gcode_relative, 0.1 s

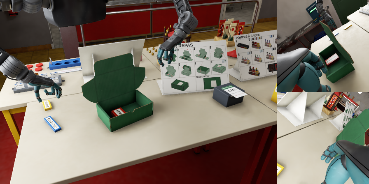R 267 -341 928, 0 0 -100, 18 98 0, 68, tips 15 5 124, 24 88 125, 6 89 125, -10 40 66. L 545 182 1048, 0 -7 -100, 12 99 -7, 30, tips 15 -24 125, 24 -69 125, 6 -69 125, -10 -40 66. Base. Camera 1238 -548 1474, -67 53 -51, 63 77 -3

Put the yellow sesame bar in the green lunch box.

T1 G91 G1 X-26.4 Y1.5 Z-2.1 A0.0 B0.0 C0.0 S68.3
T2 G91 G1 X0.0 Y0.0 Z0.0 A0.0 B0.0 C0.0 S30.5
